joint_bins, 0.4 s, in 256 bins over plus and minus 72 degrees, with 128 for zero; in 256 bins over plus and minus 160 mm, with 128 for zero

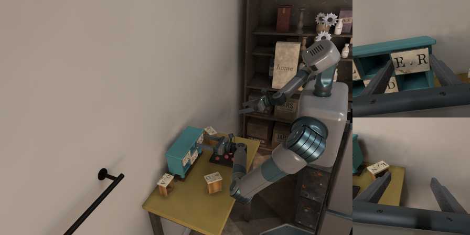R joints 20 88 -63 139 -21 -52 -77, 512 -430 228, 90 0 -44, 0 -100 0, 98. L joints 32 3 -77 85 -58 -75 -90, 672 -91 149, 100 1 0, 1 -100 0, 87. Torso joints 870. Base. Camera 54 1116 1199, 46 -71 -53, -87 -48 -11

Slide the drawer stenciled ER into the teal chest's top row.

128 128 128 128 128 128 128 195 128 128 128 127 128 129 129 154 128 128 128 128
